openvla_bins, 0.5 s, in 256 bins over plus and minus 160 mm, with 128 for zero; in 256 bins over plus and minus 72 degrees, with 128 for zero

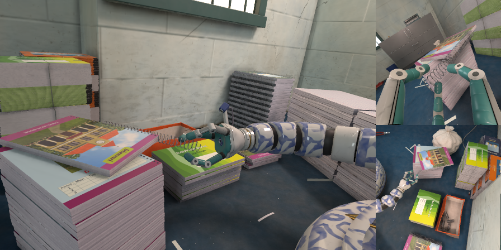R 2 46 599, -92 4 -38, -27 65 72, 41, tips 0 -28 147, 25 14 147, -25 14 147. Camera 480, 9 -94 -33

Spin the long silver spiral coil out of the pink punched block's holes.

128 128 128 128 128 128 54 128 129 128 127 127 128 129 128 128
